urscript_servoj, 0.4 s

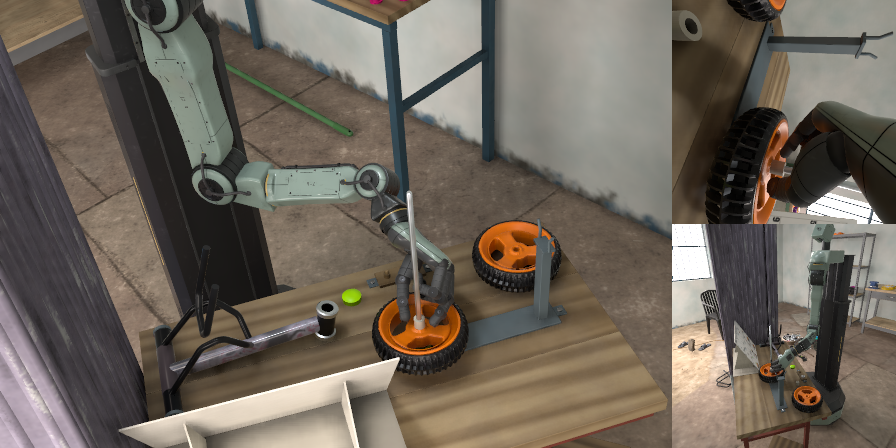R joints -40 -3 105 -49 -60 -10, 563 179 791, 54 -61 -58, 76 64 3, 19, tips 19 29 149, 20 83 150, 8 52 87, -14 49 79. Torso joints 598. Base. Camera 1481 -362 1959, -69 30 -66, 49 86 -12
servoj([-0.7045, -0.0526, 1.8303, -0.8582, -1.0403, -0.1680])
rq_move(213)
set_thumb([0.019, 0.029, 0.149])
set_index([0.020, 0.083, 0.150])
set_middle([0.008, 0.052, 0.087])
set_ring([-0.014, 0.049, 0.079])
set_torso([0.598])
set_base([0.000, 0.000, 0.0000])

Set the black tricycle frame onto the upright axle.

servoj([-0.8182, -0.0410, 1.8873, -0.8945, -1.1682, -0.1477])
rq_move(212)
set_middle([0.008, 0.053, 0.089])
set_ring([-0.014, 0.048, 0.079])
